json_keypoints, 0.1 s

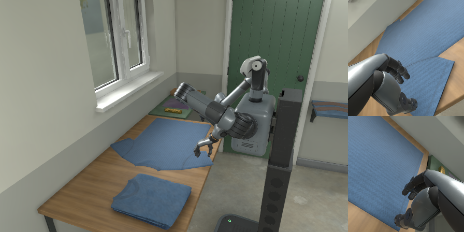R 467 -475 61, 0 0 -100, 100 10 0, 45, tips 17 16 124, 26 77 124, 6 78 124, -15 78 121. L 318 3 62, 0 0 -100, -99 -10 0, 45, tips 17 -16 123, 26 -78 124, 6 -78 124, -15 -78 121. Base. Camera -100 1208 895, 42 -81 -41, -90 -44 -3
{"right": {"points": [466.9, -475.0, 180.5, 434.5, -477.6, 60.6, 498.8, -471.4, 60.5], "thumb": [17.0, 16.3, 123.7], "index": [26.3, 77.3, 124.4], "middle": [5.6, 77.5, 124.4], "ring": [-15.4, 77.9, 121.2]}, "left": {"points": [318.1, 2.6, 181.9, 285.2, -0.8, 62.0, 350.0, 5.8, 61.7], "thumb": [16.9, -16.2, 123.3], "index": [26.4, -77.6, 124.3], "middle": [5.6, -77.8, 124.3], "ring": [-15.4, -78.1, 121.1]}, "base": [0.0, 0.0, 0.000]}

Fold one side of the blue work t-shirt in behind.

{"right": {"points": [468.3, -474.5, 171.3, 435.7, -477.1, 51.4, 500.3, -470.9, 51.3], "thumb": [17.0, 15.9, 123.7], "index": [26.2, 77.0, 124.5], "middle": [5.6, 76.6, 123.9], "ring": [-15.7, 77.9, 121.2]}, "left": {"points": [318.5, 3.3, 172.8, 285.4, 0.0, 52.9, 350.5, 6.6, 52.6], "thumb": [17.0, -16.0, 123.1], "index": [26.1, -77.8, 124.3], "middle": [5.6, -77.6, 124.7], "ring": [-15.8, -77.8, 121.1]}}
